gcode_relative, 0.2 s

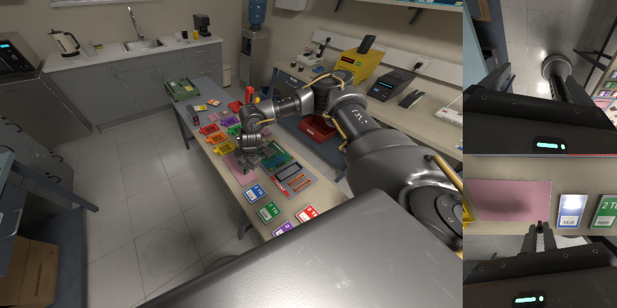R 468 -247 104, 1 0 -100, -93 -38 -1, 14. L 477 416 437, 0 0 -100, 0 -100 0, 110. Base. Camera 121 -29 700, 59 -25 -77, -39 -92 0

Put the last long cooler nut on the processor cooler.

T1 G91 G1 X8.7 Y-21.5 Z19.5 A0.1 B-0.2 C9.0 S9.7
